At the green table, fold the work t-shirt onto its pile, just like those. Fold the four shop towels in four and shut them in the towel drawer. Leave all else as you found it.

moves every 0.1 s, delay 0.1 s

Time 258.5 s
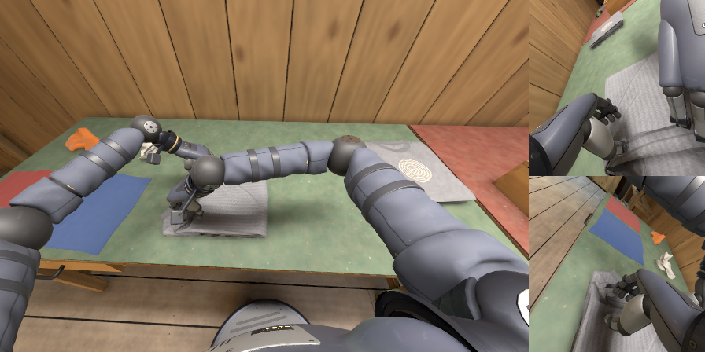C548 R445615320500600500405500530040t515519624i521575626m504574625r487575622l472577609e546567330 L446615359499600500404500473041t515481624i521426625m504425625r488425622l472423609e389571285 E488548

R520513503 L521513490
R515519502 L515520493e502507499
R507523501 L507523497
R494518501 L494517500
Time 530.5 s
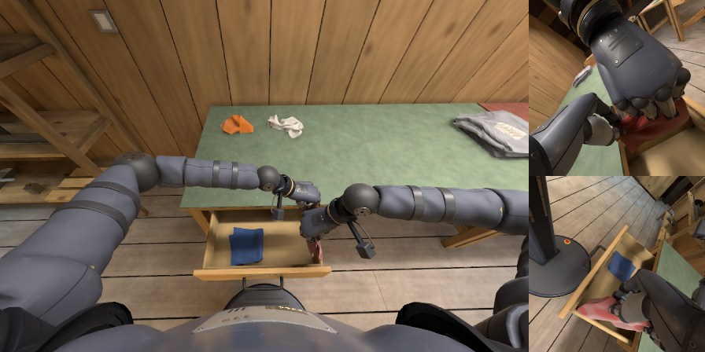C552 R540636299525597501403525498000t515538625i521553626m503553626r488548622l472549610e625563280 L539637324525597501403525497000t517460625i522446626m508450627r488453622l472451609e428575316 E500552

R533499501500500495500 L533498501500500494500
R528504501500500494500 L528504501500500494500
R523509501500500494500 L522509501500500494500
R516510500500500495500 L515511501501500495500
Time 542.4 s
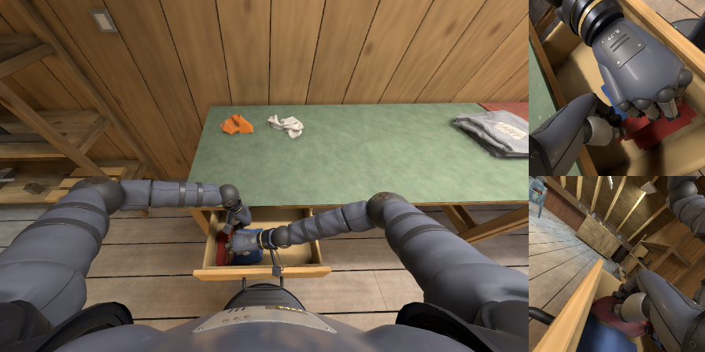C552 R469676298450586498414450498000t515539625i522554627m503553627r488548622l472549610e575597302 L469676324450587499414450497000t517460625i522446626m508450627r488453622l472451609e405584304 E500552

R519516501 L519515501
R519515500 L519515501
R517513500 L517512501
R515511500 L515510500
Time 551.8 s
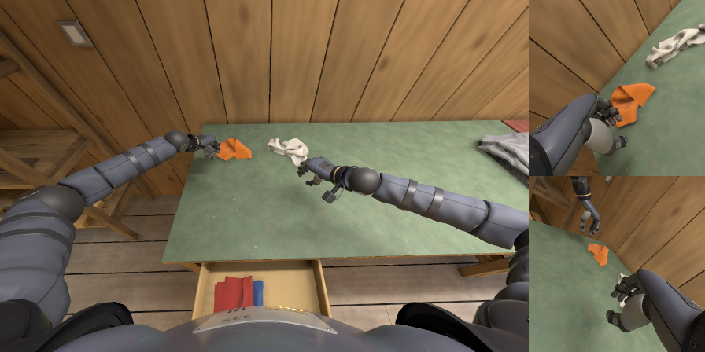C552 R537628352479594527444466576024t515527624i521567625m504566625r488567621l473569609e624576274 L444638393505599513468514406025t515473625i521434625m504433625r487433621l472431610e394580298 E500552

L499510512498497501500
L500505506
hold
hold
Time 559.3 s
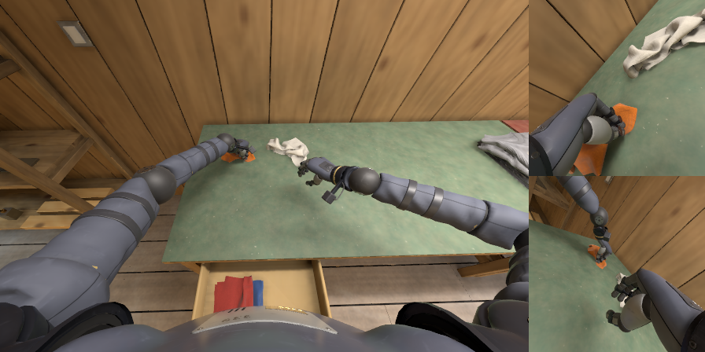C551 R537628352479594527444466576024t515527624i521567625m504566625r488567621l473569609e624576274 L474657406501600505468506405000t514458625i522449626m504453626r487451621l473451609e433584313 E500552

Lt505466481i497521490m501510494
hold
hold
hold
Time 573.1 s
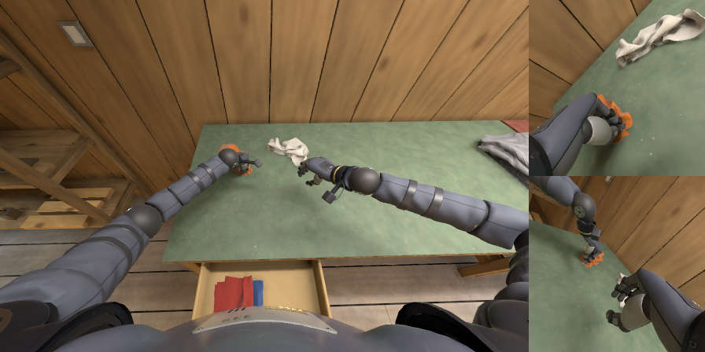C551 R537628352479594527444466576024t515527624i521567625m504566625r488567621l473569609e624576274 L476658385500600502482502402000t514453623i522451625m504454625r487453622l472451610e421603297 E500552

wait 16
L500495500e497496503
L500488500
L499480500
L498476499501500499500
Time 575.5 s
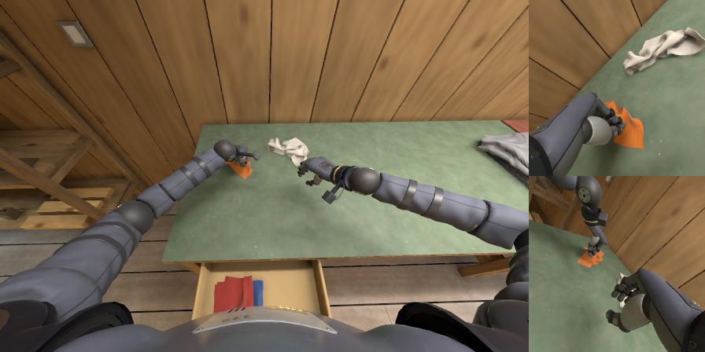C552 R537628352479594527444466576024t515527624i521567625m504566625r488567621l473569609e624576274 L475645385501600505482505402000t514453623i522449626m504453625r487452622l472451610e416600298 E500552

L496478495505502499500t503483493i498513495m500503498
L495481495504502499500t502487495i499511496m500502499
L496486496503501499500t501498499i500505498m499499500
L498490497503501499500t501503500i500503499m499498501
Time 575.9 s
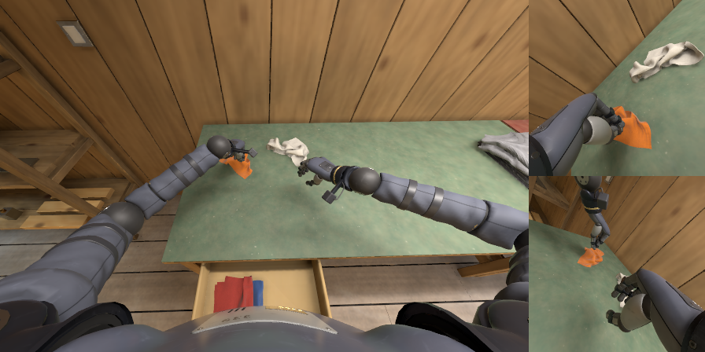C551 R537628352479594527444466576024t515527624i521567625m504566625r488567621l473569609e624576274 L473635383502599512479512403000t514453623i522447626m504451624r487449622l472447610e410599296 E500552

Li500503499
L499498500t500501500
hold
Lt501499499
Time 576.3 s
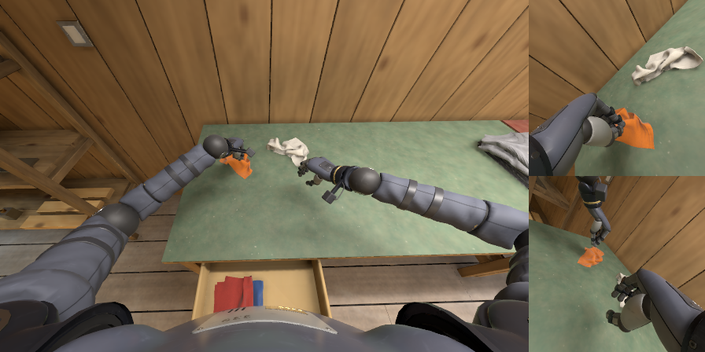C552 R537628352479594527444466576024t515527624i521567625m504566625r488567621l473569609e624576274 L473633382503599514479514403000t514455623i522447626m503451625r487449622l472447610e409599295 E500552

R498500500t500496500i500504500m500504500r500504500l500504500 L499500499t501500499
R492501502499499499500t500494500i500506500m500506500r500506500l500506500 L493499497501502500500t500506500i500497500m500494501r500495500l499495500
R483502505 L484497493502504500500t500517502i501487501m499484502r500489500l499487501
R473502508498498498500 L474496490503506499500t500523501i500483500m500481500r500478501l500483500e470493485
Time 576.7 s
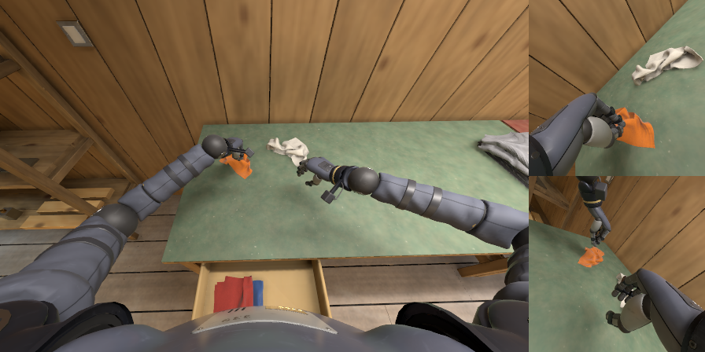C552 R535628352479594527444466576030t515525624i521570625m504569625r488570621l473572609e623576275 L471633382503599514478515404000t514456622i522448626m503449625r487448622l472446610e407599295 E500552

R466503510497497497500 L468496487503507499500t500519501i499484501r500483500
R464504512496497496500 L466496485503507499500i499489499m501490499l501493499
R464506512496497496500 L468495485503507498500l501494499
R465506512496497497500 L470496485503506498500
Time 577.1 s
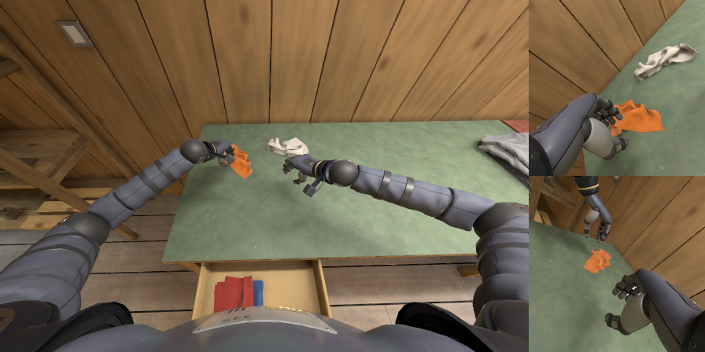C552 R523630356482596522440472575035t515522624i521572625m504572625r488573621l473575609e615580286 L460631377506598519469519407034t514478624i522429627m503430625r487428622l472430610e394596287 E500552

R466506513497497497500 L472496485503505499500
R466506515497497497500e468500527 L473497484502505499500t500499500i499500500
R466507516497497497500 L474498484502505499500i499501500
R467507517497497496500 L475499484502504499500
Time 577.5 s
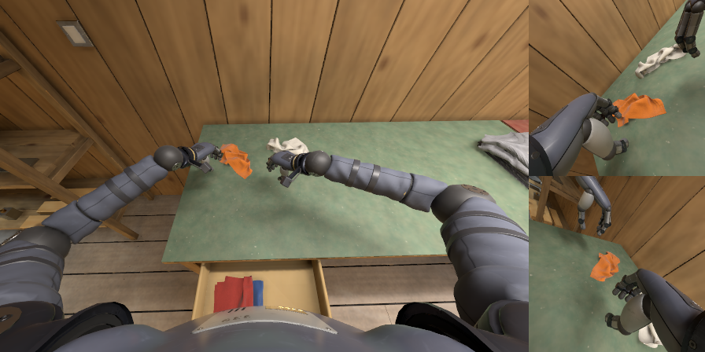C552 R508633362486598516435479573036t515522624i521572625m504572625r488573621l473575609e601582299 L447629370509597522462524411038t514480624i522427626m504427625r487428622l473425609e382591277 E500552

R467508517496497496500 L476499484502503499500
R468508518496497497500 L477498484502503498500
R469508518497497497500 L478498483502503498500
R469510519497497497500 L480498483502503499500
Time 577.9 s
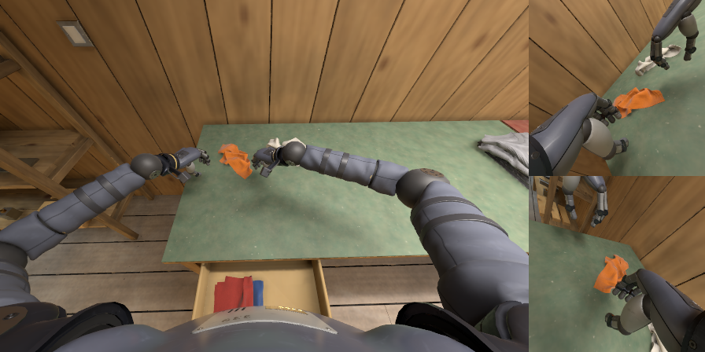C552 R494637369491599509431487571036t515522624i521572625m504572625r488573621l473575609e585581308 L437629364512596525458528414037t514479624i521428626m504427625r487428622l473425609e373584267 E500552

R470511519497497497500 L481499484502502499500
R471513519497497496500 L484500485501502499500
R472516519497498496500 L487500486
R474520518498498497500 L490500488
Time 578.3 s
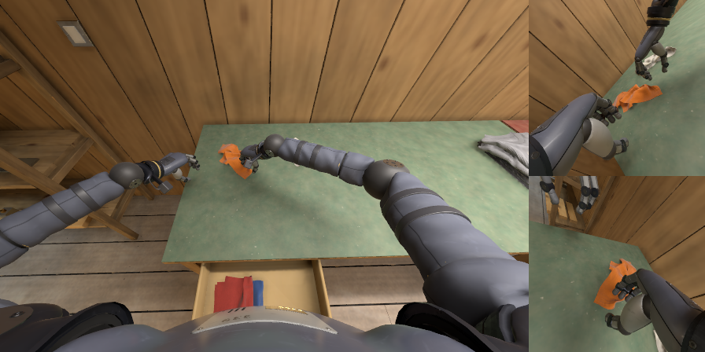C552 R481642377495600504427494568036t515522624i521572625m504572625r488573621l473575609e566580314 L429628357515595527455531416037t514479624i521428626m504427625r487428622l473425609e367576259 E500552

R479525516498498497500 L493500491
R487527511 L497500494
R494526506500500499500 L499500495
R499522503 L499500497
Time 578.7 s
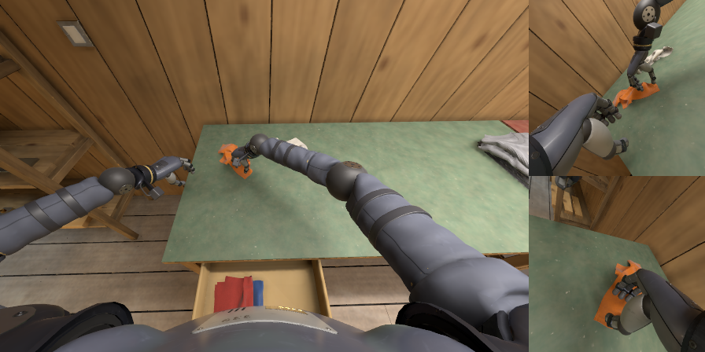C552 R472651383500600500425500566036t515522624i521573625m504572625r488573621l473575609e546583313 L426628353515595527455531416037t514479624i521428626m504427625r487428622l473425609e365572255 E500552

R501516501
R501508500
R501503500500500500500
L500500500
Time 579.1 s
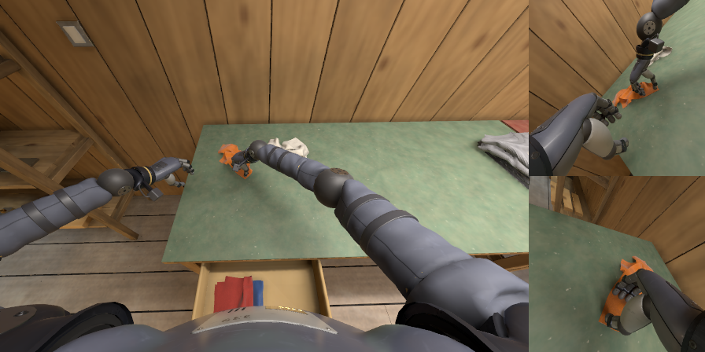C551 R472658384500600500425500566036t515522624i521572625m504572625r488573621l473575609e540585311 L426628352515595527455531416037t514479624i521428626m504427625r487428622l473425609e364572255 E500552

hold
Rt500505500i500496500m500496500r500496500l500495500
Ri500495500m500495500r500495500
Rt500505500i500495500l500495500
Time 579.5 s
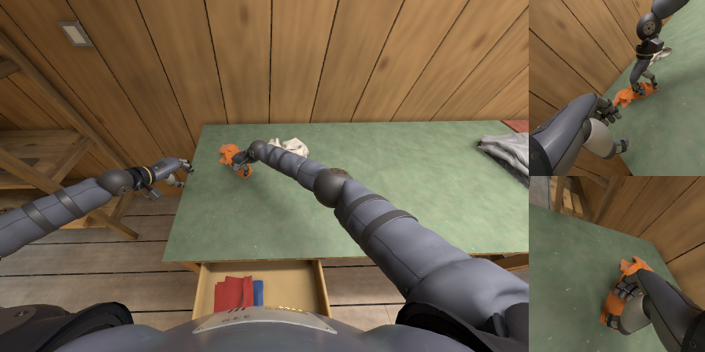C551 R472658384500600500425500566033t515523624i521571625m504570625r488571621l473572609e540585311 L426628352515595527455531416037t514479624i521428626m504427625r487428622l473425609e364571255 E500552

Rt500505500i500495500m500495500r500495500l500495500
Ri500495500m500495500r500495500l500495500
Rt500505500i500495500m500495500r500495500l500495500
Rt500505500i500494500m500495500r500495500l500495500
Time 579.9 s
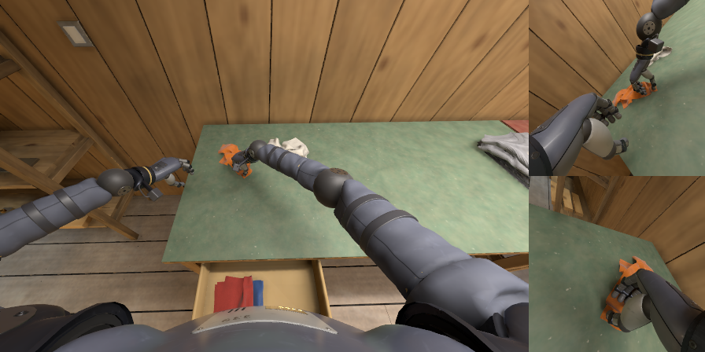C551 R472658384500600500425500566022t515527625i521565626m504564625r488565622l473566609e540585311 L426628352515595527455531416037t514479624i521428626m504427625r487428622l473425609e364571255 E500552

Rt500505500i500494500m500495500r500495500l500496500
Rt500505500i500494500m500495500r500495500l500496500
Rt500505500i500494500m500495500r500495500l500496500
Rt500505500i500494500m500495500r500495500l500496500
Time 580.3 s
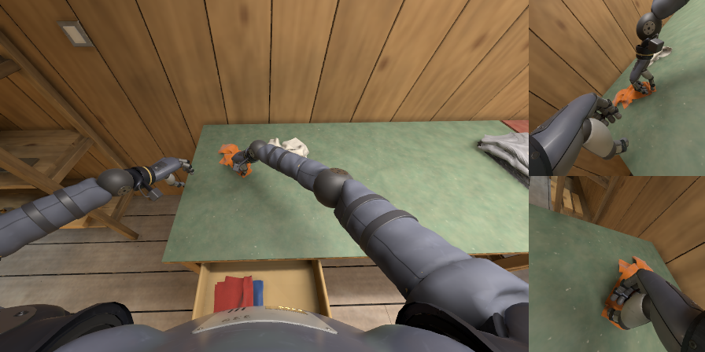C551 R472658384500600500425500566011t515532625i521558626m504558625r488559622l473561609e540585311 L426628352515595527455531416037t514479624i521428626m504427625r487428622l473425609e364571255 E500552

Rt500506500i500494500m500495500r500495500l500496500
Rt500506500i500493499m500495500r500495500l500496500
Rt500506500i500493499m500495500r500495500l500496500
Rt500508499i500493498m500495500r500495500l500495500
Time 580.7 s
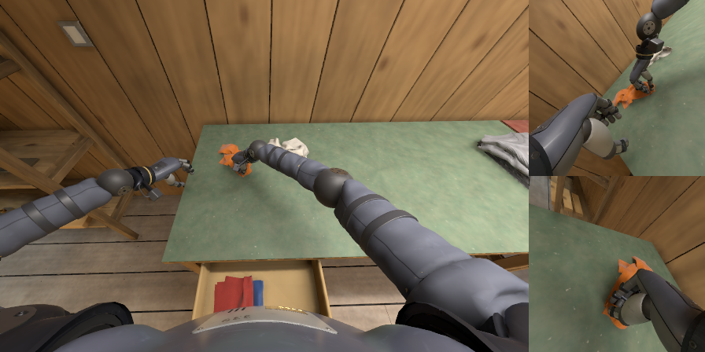C551 R472657384500600500425500566001t515536626i521553626m504552626r488552622l473555609e540585312 L426628352515595527455531416037t514479624i521428626m504427625r487428622l473425609e364571255 E500552

Rt500503499m500495500r500495500l500495500
Rt501518494i499491497m500496498l500495500
Rt503530488i498484494m501494496
Rt505540480i497480490m501492494
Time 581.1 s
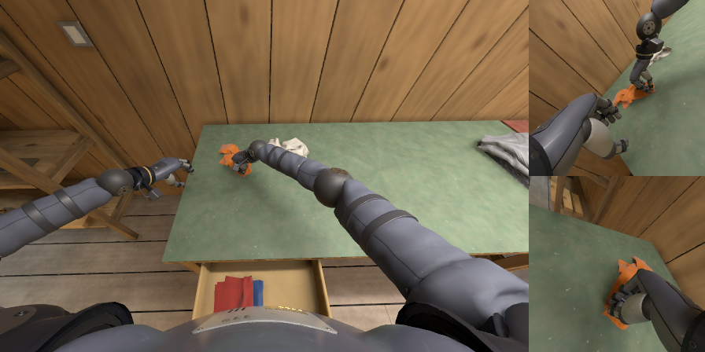C551 R472657384500600500425500566000t514538625i521550626m504549625r488547622l473550609e540585312 L426628352515595527455531416037t514479624i521428626m504427625r487428622l473425609e364571255 E500552

Rt505538481
hold
hold
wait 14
R500497500500500500500
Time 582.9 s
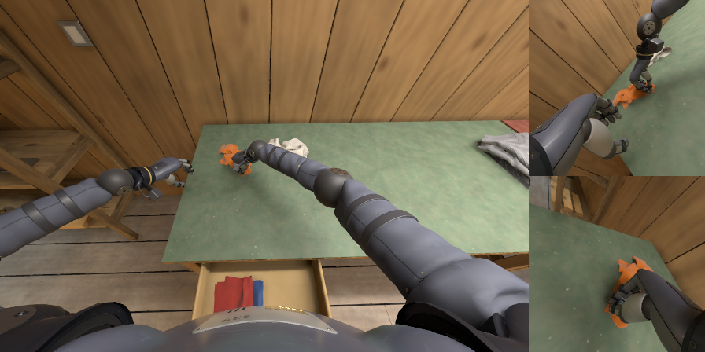C551 R472658384500600500425500566000t515540625i522550625m505550625r488547622l473549609e540585312 L426628352515595527455531416037t514479624i521428626m504427625r487428622l473425609e364571255 E500552

R500491500
R501483499501500501500e519491507
R502476498502500502500
R503473497502500503500
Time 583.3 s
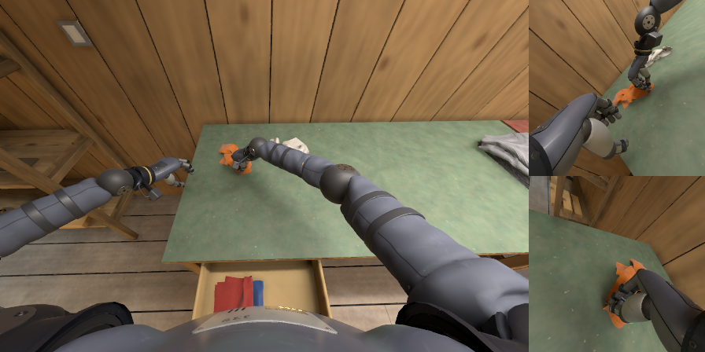C552 R472652383499600502425498566000t515541625i522550626m505550625r488547622l473549609e544583313 L426628352515595527455531416037t514479624i521428626m504427625r487428622l473425609e365571254 E500552

R503474497502500503500
R502475496502501503500
R502475496503501503500 L500500500
R503475496503501504500
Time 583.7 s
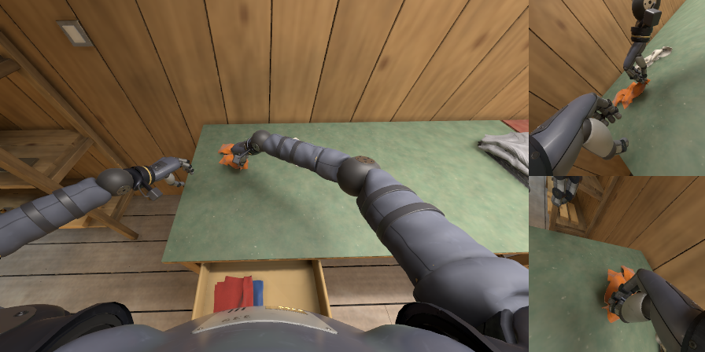C552 R472641382495600505426493567000t515541625i522550626m505550625r488547622l473549609e554579315 L426628352515595527455531416037t514479624i521428626m504427625r487428622l473425609e364571254 E500552

R504476495503501504500
R504478495503501504500
R503481496503501503500e515492501
R502485497502501502500
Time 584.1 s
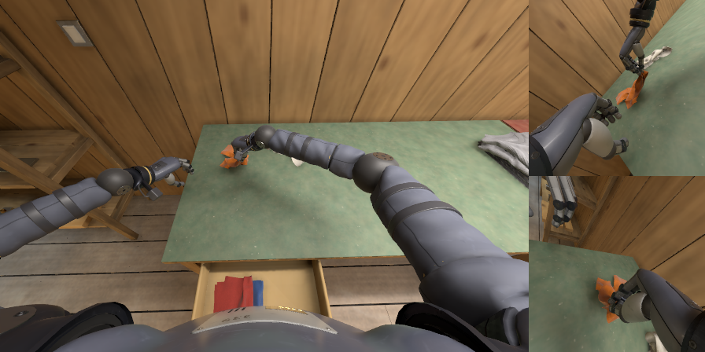C552 R474631380489599510428485567000t515541625i522550626m505550625r488547622l473549609e562577316 L426628352515595527455531416037t514479624i521428626m504427625r487428622l473425609e364571254 E500552

R501490497501501502500
R501495498
hold
hold
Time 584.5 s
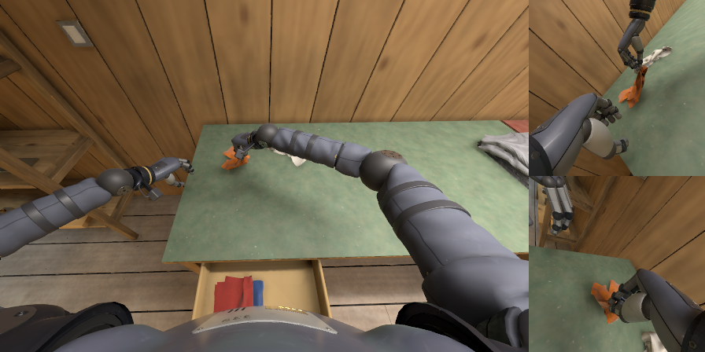C552 R474628380487599512429483568000t515541625i522550625m505550625r488547622l473549609e566575316 L426628352515595527455531416037t514479624i521428626m504427625r487428622l473425609e364571254 E500552

hold
R500500500
R501495500501500501500
R502487499503500503500
R504476498505500505500
R506467496507500507500
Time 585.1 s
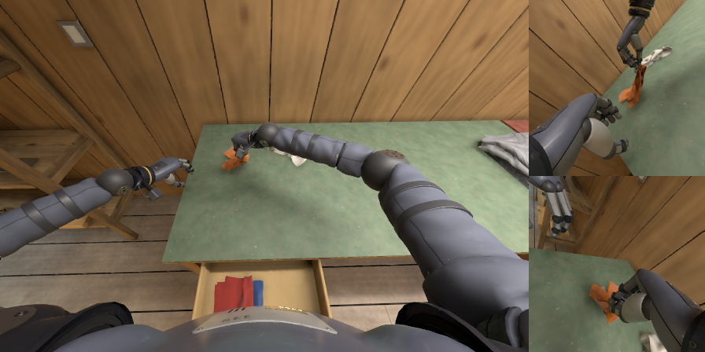C552 R474625380486598514429480567000t515541625i522550625m505550625r488547622l473549609e567575316 L426628352515595527455531416037t514479624i521428626m504427625r487428622l473425609e364571254 E500552

R507462495508500508500
R507461494508500508500
R508461494507500508500
R508462493507500508500e521495495
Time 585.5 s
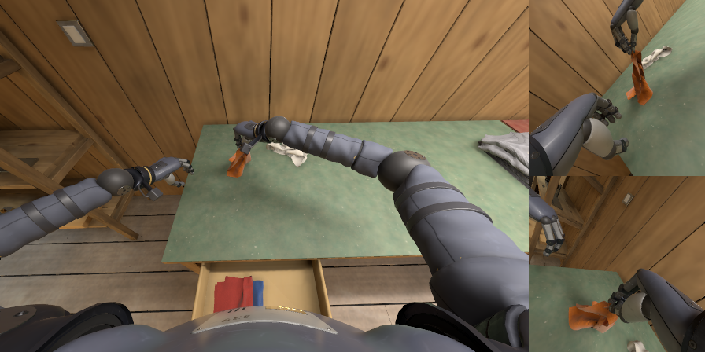C552 R477610378475594524432466565000t514540625i522550625m505550625r488547622l473549609e577574314 L426628352515595527455531416037t514479624i521428626m504427625r487428622l473425609e364571254 E500552

R509462493507500508500
R509462493507500508500
R510463492506500507500
R511463492506500506500
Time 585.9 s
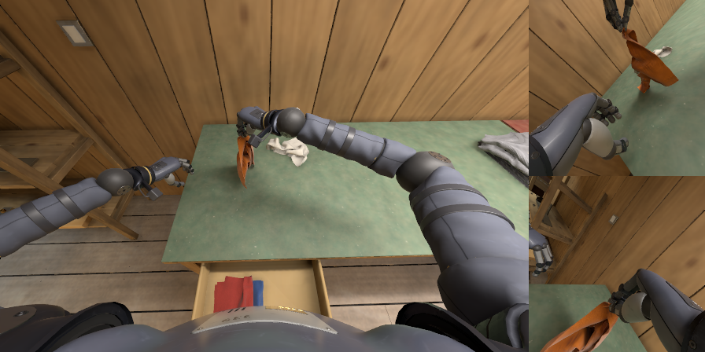C552 R480593376465587534437451560000t514540625i522549625m505550625r488547622l473549609e585572312 L426628352515595527455531416037t514479624i521428626m504427625r487428622l473425609e364571254 E500552

R512463491506500506500
R513464490506500507500
R514464490506499507500e518493492
R514464489506499506500e516491493
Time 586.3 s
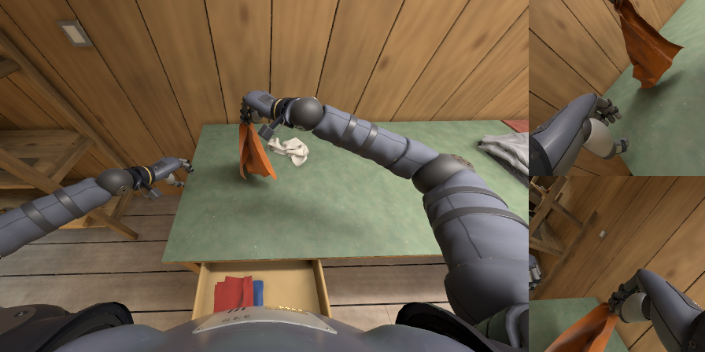C552 R485577372457580541442440556000t514540625i522549625m505550625r488547622l473549609e592571309 L426628352515595527455531416037t514479624i521428626m504427625r487428622l473425609e364571254 E500552

R513466489505500505500e516492493
R512472490504500505500
R511477492503500504500
R508483494502500503500
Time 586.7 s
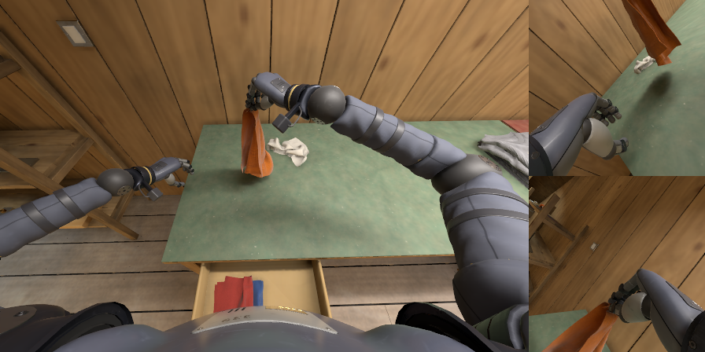C552 R491562368450572547448431550000t514540625i522549625m505550625r488547622l473549609e600568305 L426628352515595527455531416037t514479624i521428626m504427625r487428622l473425609e364571254 E500552

R505489496
R502495499501500500500
hold
hold
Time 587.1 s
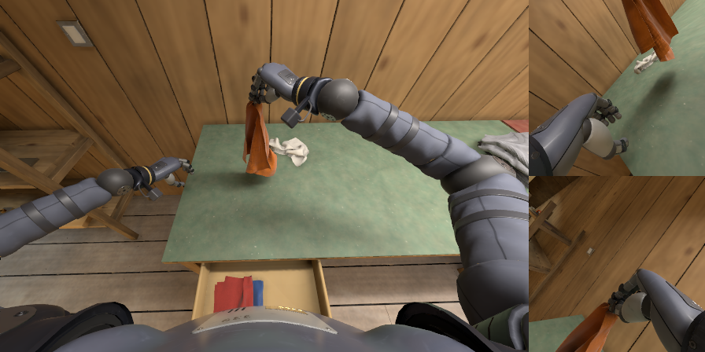C552 R492558366449571549449429549000t514540625i522549625m505550625r488547622l473549609e601567304 L426628352515595527455531416037t514479624i521428626m504427625r487428622l473425609e364571254 E500552

hold
hold
hold
hold
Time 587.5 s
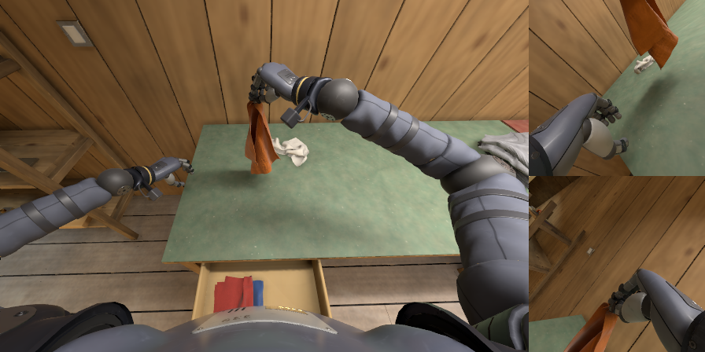C552 R492558366449571549449429549000t514540625i522549625m505550625r488547622l473549609e601567304 L426628352515595527455531416037t514479624i521428626m504427625r487428622l473425609e364571254 E500552

hold
hold
hold
hold
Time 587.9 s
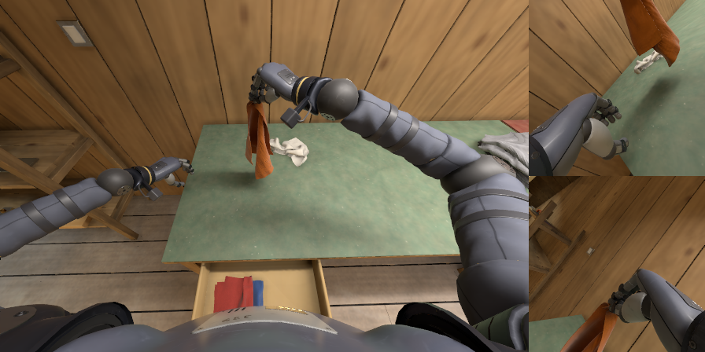C552 R492558366449571549449429549000t514540625i522549625m505550625r488547622l473549609e601567304 L426628352515595527455531416037t514479624i521428626m504427625r487428622l473425609e364571254 E500552

hold
hold
hold
hold
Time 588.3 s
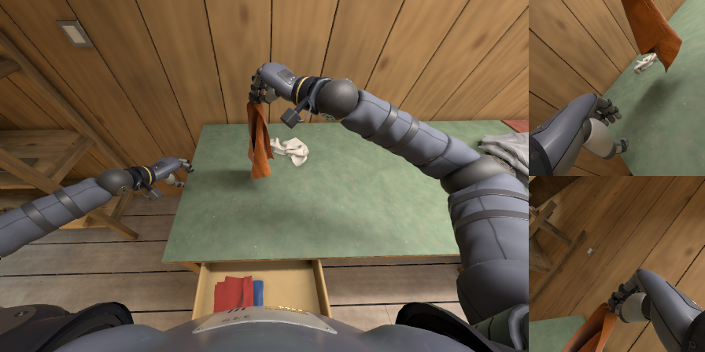C552 R492558366449571549449429549000t514540625i522549625m505550625r488547622l473549609e601567304 L426628352515595527455531416037t514479624i521428626m504427625r487428622l473425609e364571254 E500552

hold
hold
hold
hold
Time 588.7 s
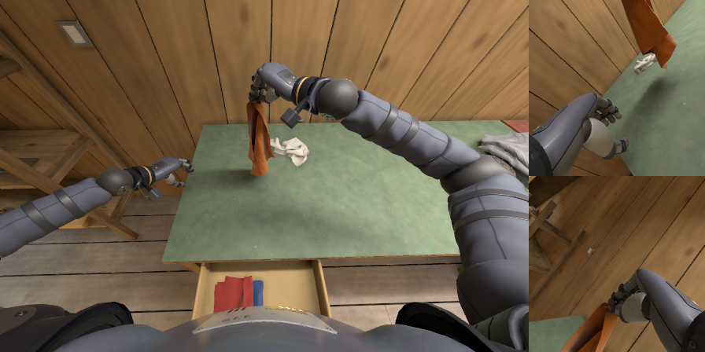C552 R492558366449571549449429549000t514540625i522549625m505550625r488547622l473549609e601567304 L426628352515595527455531416037t514479624i521428626m504427625r487428622l473425609e364571254 E500552

hold
hold
hold
hold
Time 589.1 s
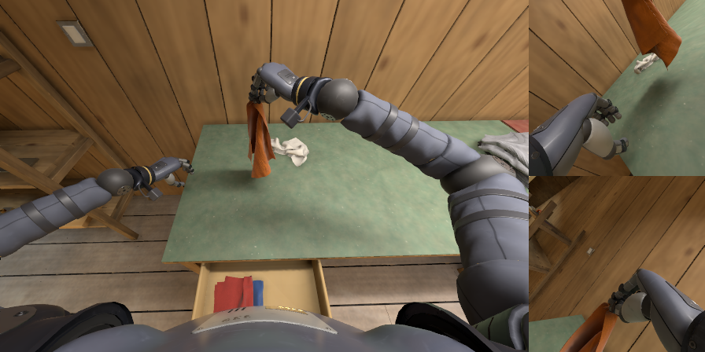C552 R492558366449571549449429549000t514540625i522549625m505550625r488547622l473549609e601567304 L426628352515595527455531416037t514479624i521428626m504427625r487428622l473425609e364571254 E500552

hold
hold
hold
hold
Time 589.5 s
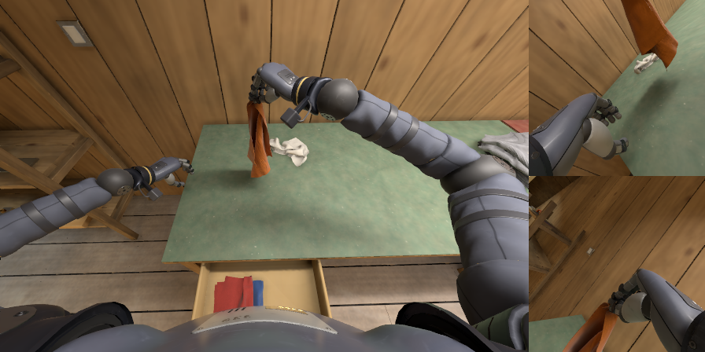C552 R492558366449571549449429549000t514540625i522549625m505550625r488547622l473549609e601567304 L426628352515595527455531416037t514479624i521428626m504427625r487428622l473425609e364571254 E500552

hold
hold
hold
hold
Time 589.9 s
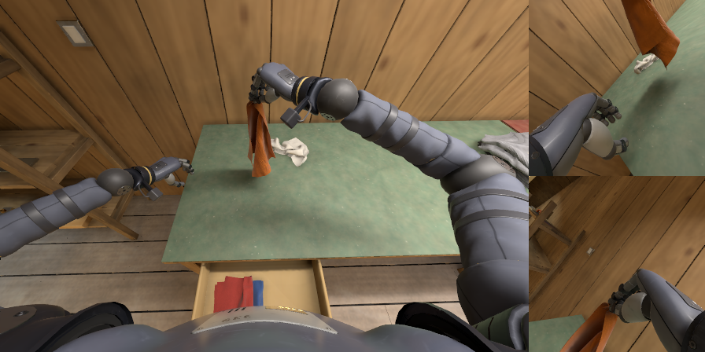C552 R492558366449571549449429549000t514540625i522549625m505550625r488547622l473549609e601567304 L426628352515595527455531416037t514479624i521428626m504427625r487428622l473425609e364571254 E500552

hold
hold
hold
hold
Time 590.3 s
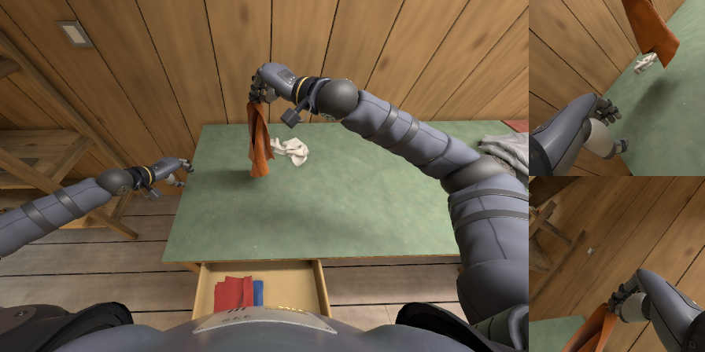C552 R492558366449571549449429549000t514540625i522549625m505550625r488547622l473549609e601567304 L426628352515595527455531416037t514479624i521428626m504427625r487428622l473425609e364571254 E500552

hold
hold
hold
hold
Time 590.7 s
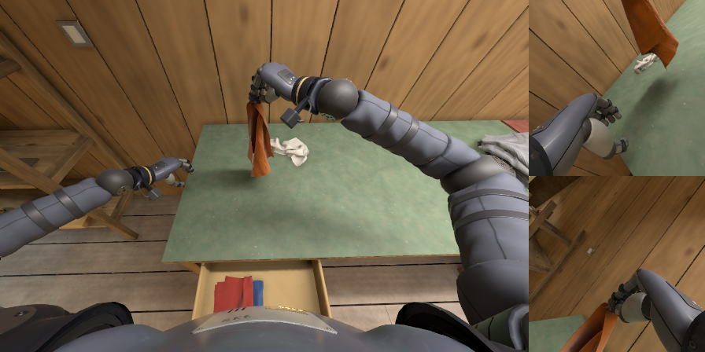C552 R492558366449571549449429549000t514540625i522549625m505550625r488547622l473549609e601567304 L426628352515595527455531416037t514479624i521428626m504427625r487428622l473425609e364571254 E500552

hold
hold
hold
hold
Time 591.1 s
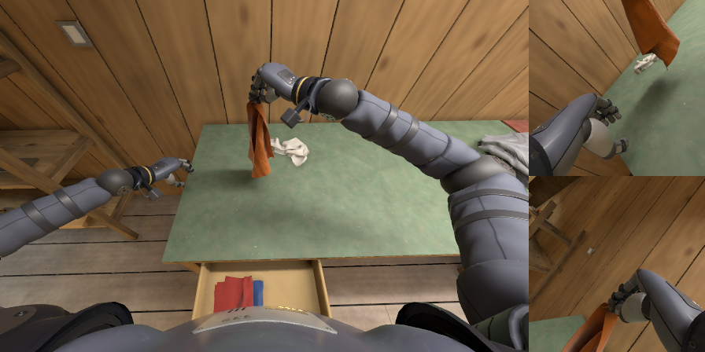C552 R492558366449571549449429549000t514540625i522549625m505550625r488547622l473549609e601567304 L426628352515595527455531416037t514479624i521428626m504427625r487428622l473425609e364571254 E500552

hold
hold
hold
hold
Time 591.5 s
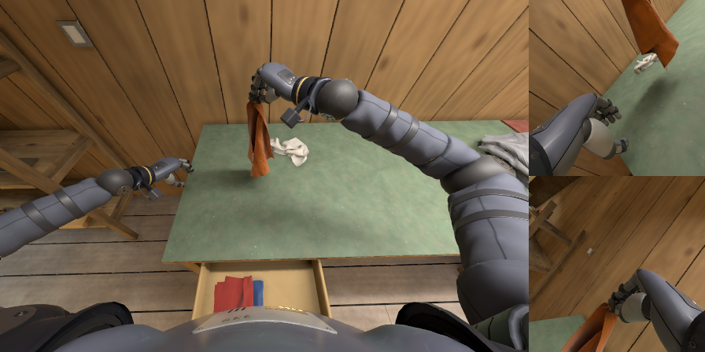C552 R492558366449571549449429549000t514540625i522549625m505550625r488547622l473549609e601567304 L426628352515595527455531416037t514479624i521428626m504427625r487428622l473425609e364571254 E500552

hold
hold
hold
hold
